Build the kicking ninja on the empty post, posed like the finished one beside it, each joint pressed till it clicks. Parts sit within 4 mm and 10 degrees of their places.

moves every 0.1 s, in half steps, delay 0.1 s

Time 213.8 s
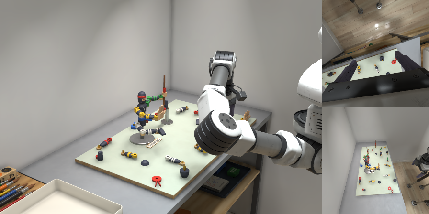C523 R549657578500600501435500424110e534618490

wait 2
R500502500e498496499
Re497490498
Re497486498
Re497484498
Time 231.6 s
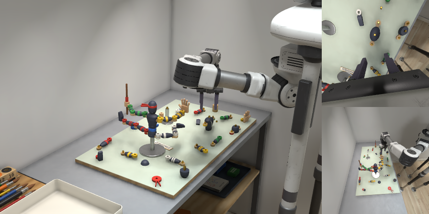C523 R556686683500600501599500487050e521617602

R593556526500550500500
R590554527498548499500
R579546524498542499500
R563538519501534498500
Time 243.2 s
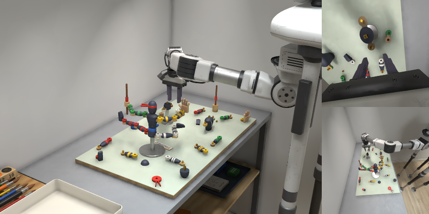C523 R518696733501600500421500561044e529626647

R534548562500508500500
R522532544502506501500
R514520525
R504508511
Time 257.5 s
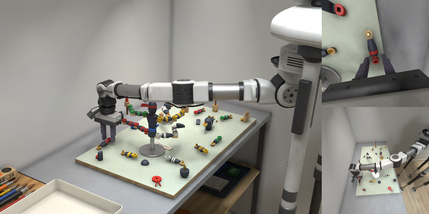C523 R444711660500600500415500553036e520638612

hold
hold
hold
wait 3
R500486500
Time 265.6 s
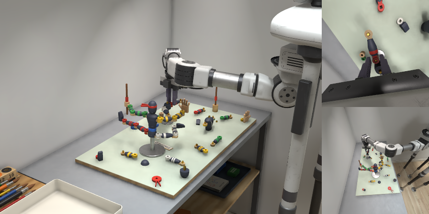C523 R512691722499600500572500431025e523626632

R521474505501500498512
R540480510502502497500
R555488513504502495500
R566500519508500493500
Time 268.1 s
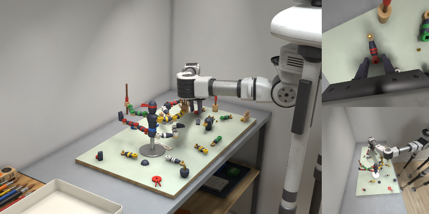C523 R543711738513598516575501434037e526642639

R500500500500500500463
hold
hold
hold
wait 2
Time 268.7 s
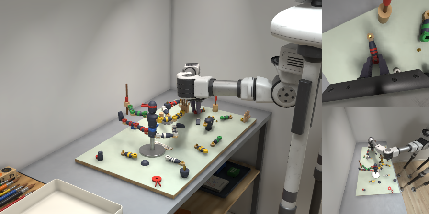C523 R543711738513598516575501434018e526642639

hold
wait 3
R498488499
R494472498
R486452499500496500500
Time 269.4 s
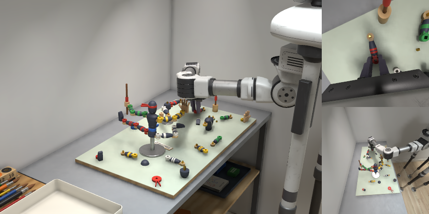C523 R543708738513598516575501434018e526641639

R474436501500492500500
R460428507501488498500
R448432509501484498500
R444444508500484500500
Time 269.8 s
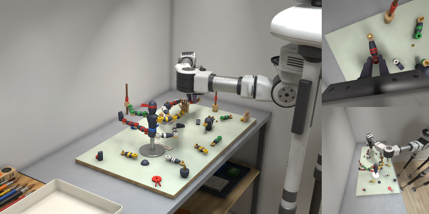C523 R535694739513598518581500441018e525634638

R444460506499484502500
R446478500500484500500
R446492492500486500500
R456500492499490502500
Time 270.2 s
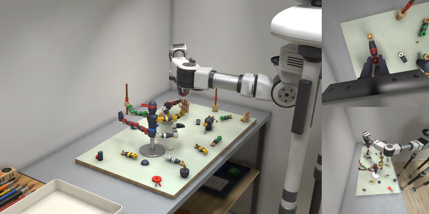C523 R523688739511598519587500450018e525631637

R470502493499494502500
R487504498
R494502498
hold
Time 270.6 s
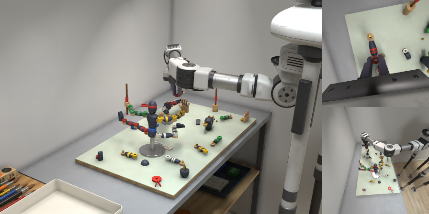C523 R519689738510598518588500453018e525631637

hold
R502500501
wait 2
R500500500500498500500
hold
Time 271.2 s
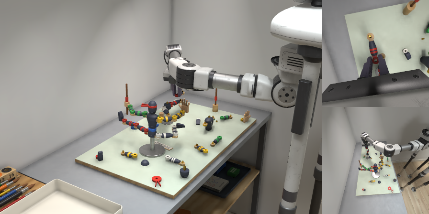C523 R519689738509598518588500453018e525631637

hold
R509502494
R517504490
R518504489499500502500
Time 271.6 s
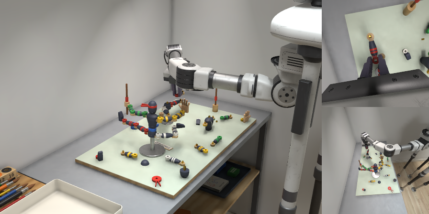C523 R521689737509598519588500453018e524631636

R517504490
R513506492
R508508496
R503510500
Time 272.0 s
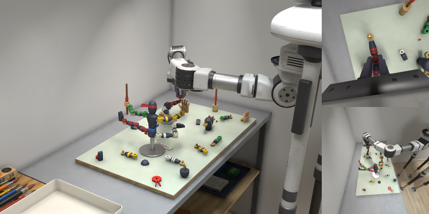C523 R524690735508598518588501453018e524631634

R500512500
R500514500
R500512500
R500508500
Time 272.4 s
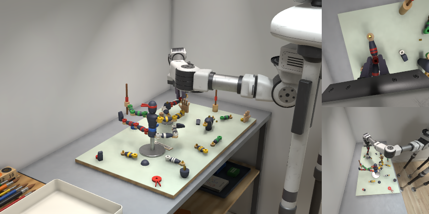C523 R524693735509598518588501453018e524632634

hold
hold
R500510500
R500516500
R502524501
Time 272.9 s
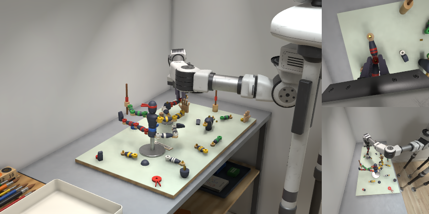C523 R524693735509598518588501453018e524633634

R502530501
R502532501
R502534501
hold
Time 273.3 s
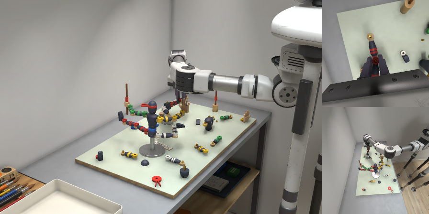C523 R524694736508598519588502453018e524633634

hold
R500522500
R500512500
R500506500
R500500500
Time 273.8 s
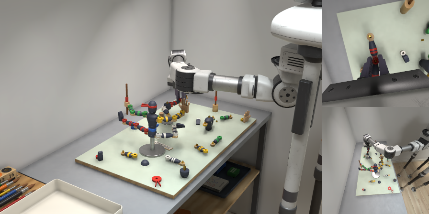C523 R524694736509598519588501453018e524633634

R500498500
R498496499
hold
R500496500
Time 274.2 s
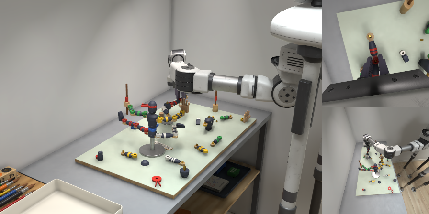C523 R524694736509598518588501453018e524633634

hold
hold
R500496497499500502510
R500496497499500502507
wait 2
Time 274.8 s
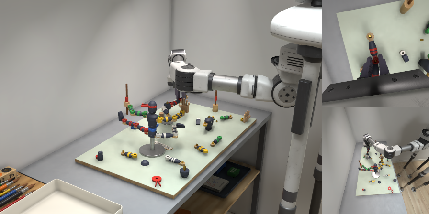C523 R524693735508598518588501453028e524632634

hold
hold
hold
hold
R498488499
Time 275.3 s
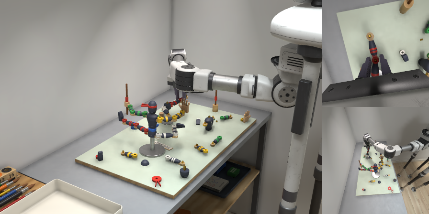C523 R524693735508598518588501453025e524632634

R496474495500500500512
R487464480500496500500
R477460463500492500500
R461462439501486498500
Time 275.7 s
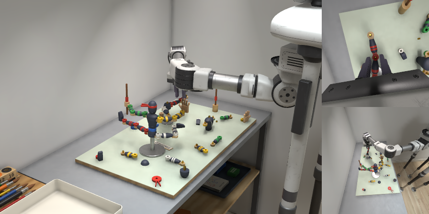C523 R522687732508598518589501455026e523629630

R448466419501480498500
R437468406500474500500
R437470404498474499500e492490410
R435470402500474497500
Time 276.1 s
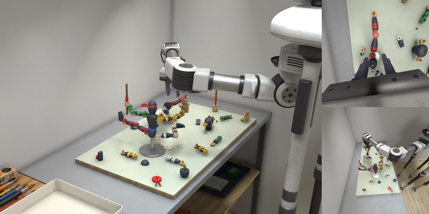C523 R510680715505598520595501470037e520625611

R435472402501474498500
R434470404500474500500
R434470404500474500500
R431470404500474500500
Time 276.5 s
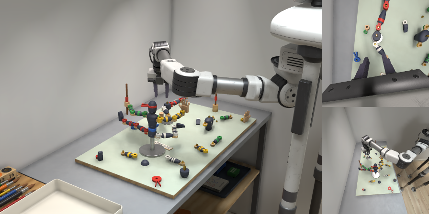C523 R496673694502598521599500489037e521622593

R430472403500474500500
R429474405500474500500
R425480407500474500500
R422490410500474500500
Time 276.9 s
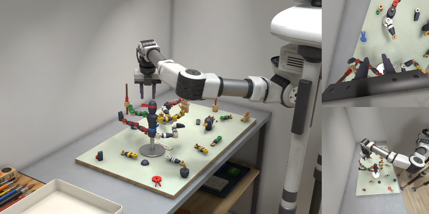C523 R481668673498598521600500508037e525620580

R421498414500476500500
R422510420500478500500
R424522424500478500500
R431536429500478500500
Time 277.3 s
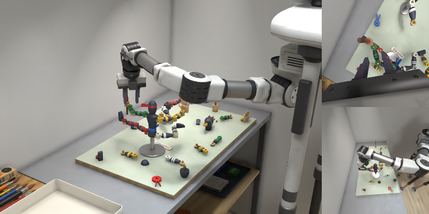C523 R464668655495598521597500526037e526621574

R434546431499478502500
R441560432499480502500
R447572431500480500500
R451580432500480500500
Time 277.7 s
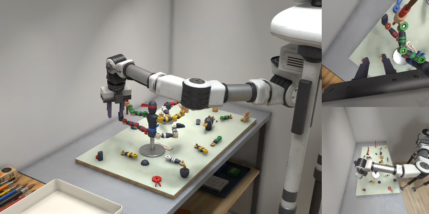C523 R451679640491598520591500540037e527628572

R456582432497482500500
R464572441497484500500
R472560454499486502500
R479542467499490502500
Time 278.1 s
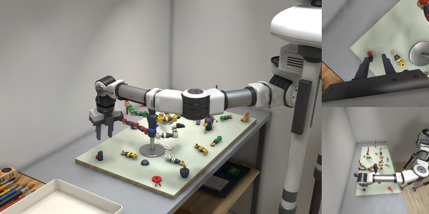C523 R442695627490598518585500552037e527635571

R488524479500494500500
R494510491
hold
hold
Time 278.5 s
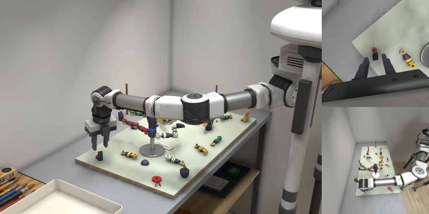C523 R439700623489598517583500555037e527637572

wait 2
R496514505
R493532510
R492548511
R493554510
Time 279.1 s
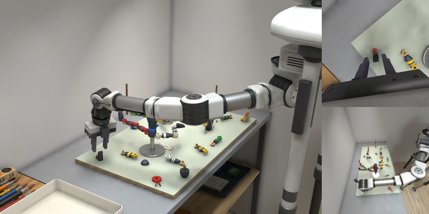C523 R439704624489598517583500555037e526640574

R495544506
R496528505
R498512503
hold
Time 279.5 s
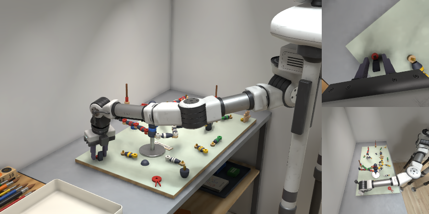C523 R437713626489598517583500555037e525643577

hold
R500500500499500502463
hold
R500500500500500500500
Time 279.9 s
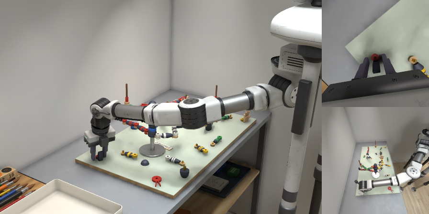C523 R437713626488598517583501555037e525643577

hold
hold
hold
hold
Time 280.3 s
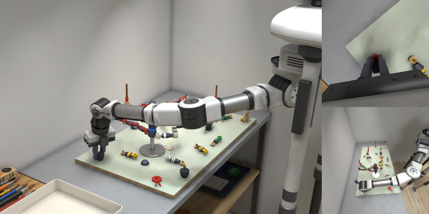C523 R437713626488598517583500555018e525643577

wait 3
R502486497
R507470498500498500500
R512448507500492500500
R522434521500484500500
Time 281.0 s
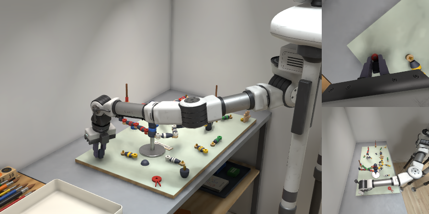C523 R439707626488598517582501557018e526640574

R533422539500476500500
R541416555500468500500
R545410563500464500500
R546410562501462498500e498450506
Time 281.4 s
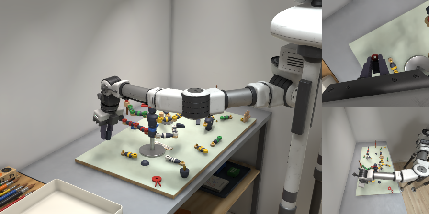C523 R447689637483598514568501574018e527629571

R548412563501462498500
R549418561498462499500
R554430562498464499500
R557444564500464500500
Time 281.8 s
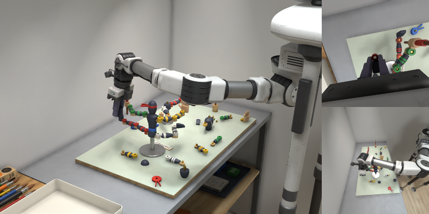C523 R458671650481598509545501589018e527618575

R562462568500462500500
R567476574500462500500
R572492581501462498500
R576502586501460498500
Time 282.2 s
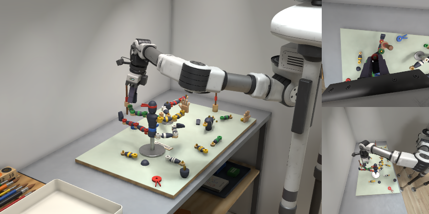C523 R472666666479598504518500598018e525611583

R573510589498458499500
R572514591498458499500
R571520592500460500500
R568522593500460500500
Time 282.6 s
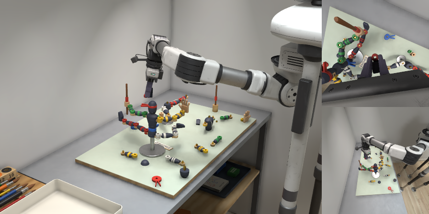C523 R488669685480598497488501599018e523609599

R567522594500460500500
R567522594500460500500
R565524593502460501500
R565524593502460501500
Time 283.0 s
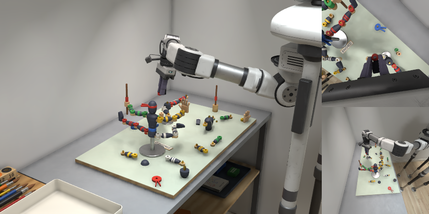C523 R503674705481598491460501591018e523610620

R567524594500460500500
R569524596500460500500
R567526594499460502500
R565528593499460502500
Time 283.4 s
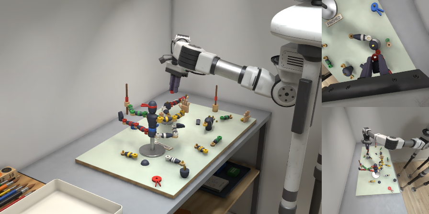C523 R517679726485598486434501575018e529614644

R567532592502462501500
R563532589502462501500
R553530576502468501500
R544526562500474500500
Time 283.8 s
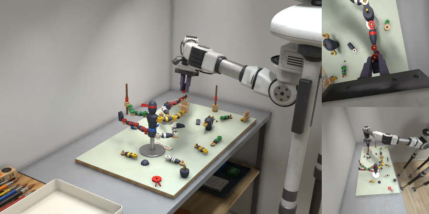C523 R531686744489598482416501555018e541621664

R528518543500482500500
R518512526502490501500
R507506510502496501500
hold
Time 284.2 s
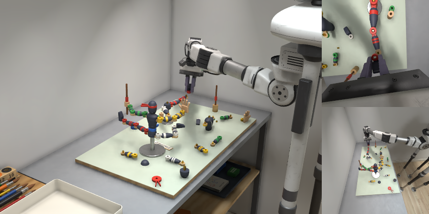C523 R535689751491598481412500547018e547624671

hold
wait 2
R490502500
R483504500501502498500
R484508498501504498500
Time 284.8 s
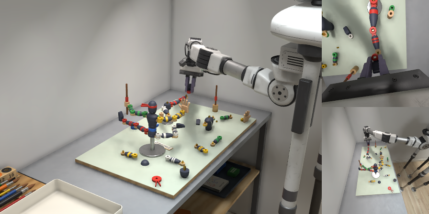C523 R534689750491598481412501547018e547624671

R490510497
R494512498
R497514500
R500516500
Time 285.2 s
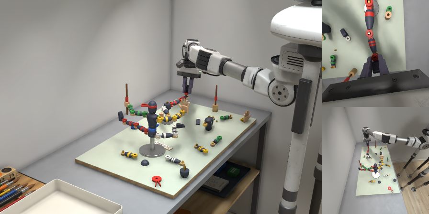C523 R532691750491598482412501548018e547626671

R500514500
R500508500
hold
hold
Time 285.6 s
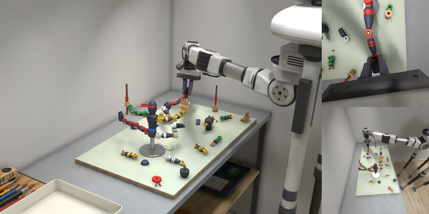C523 R532693750491598482412501548018e547627671

R500510500
R500516500
R498524499
R500530497
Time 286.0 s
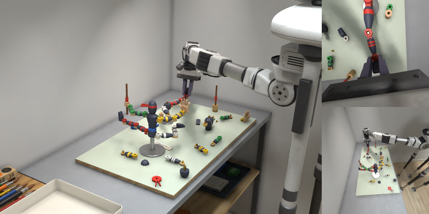C523 R532694750490598482412500548018e547627671

R500534497
R498536499
R498536499
R498532499
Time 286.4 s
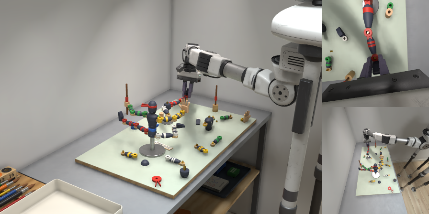C523 R532696750490598482412500548018e547628672

R500530497
hold
hold
R498518499
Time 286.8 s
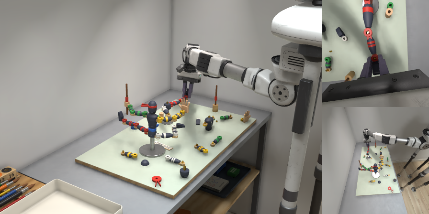C523 R532696750490598482413500548018e547628671

R500506500
R500498500
R500490500
R500490500
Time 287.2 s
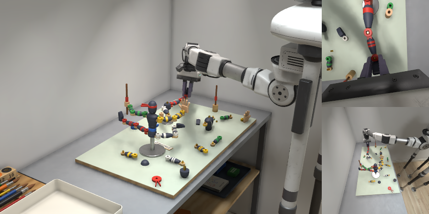C523 R532694750491598483412500548018e546627671

R500490500
R500490500
hold
hold
R500492500497500500510
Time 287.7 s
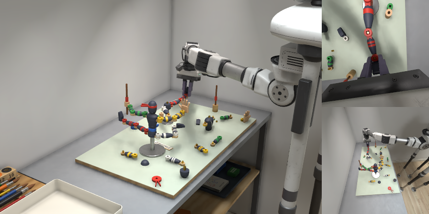C523 R532694750491598483412501548018e546627670

R500492500497500500507
hold
hold
R502496501
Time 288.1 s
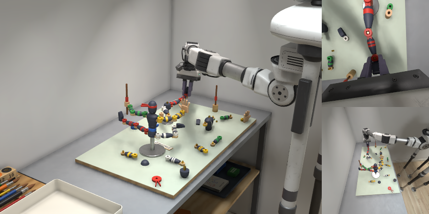C523 R531693750491598482412501548025e547626671

hold
hold
hold
hold
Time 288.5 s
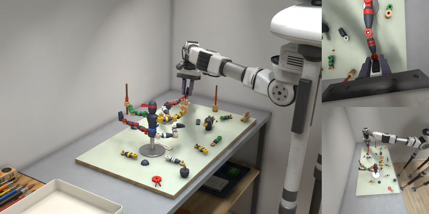C523 R532693750491598482412501548025e547627671

R502488501
R502472504
R504454508
R503448510500502500500
R498456503500510500500
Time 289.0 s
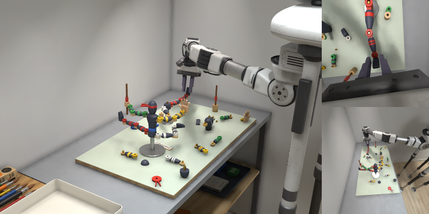C523 R532686751491598482413501548025e549623673

R486472492501518498526
R468488476501536498500
R453498465504556498500
R443508460502568497500e446502435
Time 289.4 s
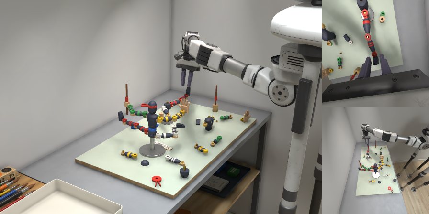C523 R528681749488598485424501565026e542619666

R441514459502576497500e447508434
R441520462504580495500e451508432
R441520462502580494500
R445520460502580494500
